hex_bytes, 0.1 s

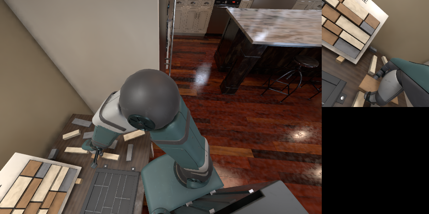R -337 647 188, -2 100 -5, -95 0 30, 23, tips 15 20 124, 15 71 125, 7 44 63. Base. Camera 1573, 0 80 60, 100 0 0

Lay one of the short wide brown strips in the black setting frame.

800800800800800800EAB800800800800800800800800800800800800
